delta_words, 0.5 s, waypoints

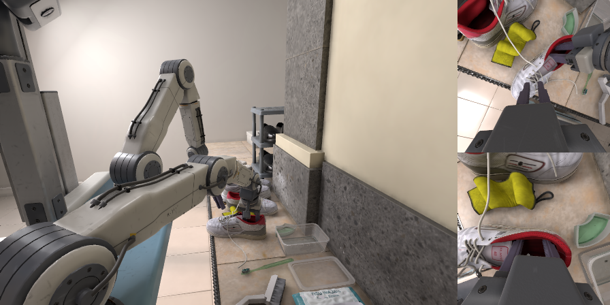R 76 544 820, 7 95 30, 95 3 -32, 39. L -48 460 837, 33 94 -4, 58 -24 -78, 16. Camera 579, -1 27 96, 100 3 0

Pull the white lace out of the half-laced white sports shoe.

R down 6 tipaway 1 open 2 L left 14 down 7 near 15 tipaway 12 cw 35 tipright 1
